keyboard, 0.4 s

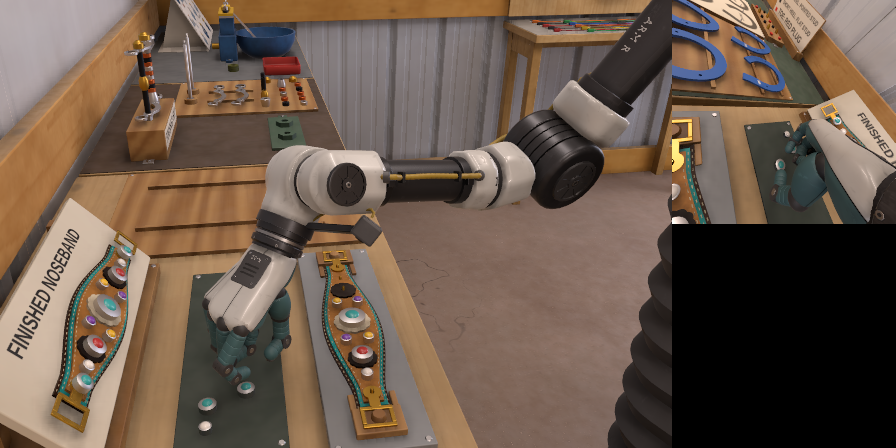R -92 469 554, -2 100 -2, -61 -3 -79, 15, tips 17 26 107, 17 68 108, 6 43 74, -10 40 66, -22 39 59. Base. Camera 498, 0 46 89, 100 0 0

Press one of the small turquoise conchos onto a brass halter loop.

> a11 f2 s1 x1
